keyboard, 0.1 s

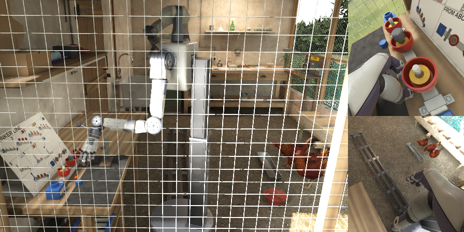R -141 221 2012, -34 92 19, 82 18 55, 96, tips 15 -12 123, 21 106 124, 4 106 125, -13 107 122, -28 104 102. L -485 701 1354, -24 97 1, 4 0 100, 21, tips 15 -27 125, 24 -63 126, 6 -64 125, -10 -40 66, -21 -39 59. Base. Camera 1571, 0 31 95, 100 -1 0

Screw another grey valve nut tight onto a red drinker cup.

L> d2 r2 x16 thumb 0 2 1
